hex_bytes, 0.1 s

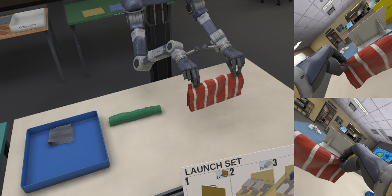R 164 679 968, 17 82 -55, 25 -57 -78, 1, tips 17 37 125, 24 53 125, 7 53 125, -10 43 56, -22 42 51. L 371 680 1032, 17 82 -55, -24 57 78, 1, tips 16 -34 124, 24 -49 125, 6 -50 125, -10 -43 56, -22 -42 51. Base. Camera 916, -6 60 79, 100 10 0

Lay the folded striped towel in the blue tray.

80B8007FE800800800FFF8008008008008008008008008008008008008008008007F5801800800800800FFF80080080080080080080080080080080080080080080080B7BC801
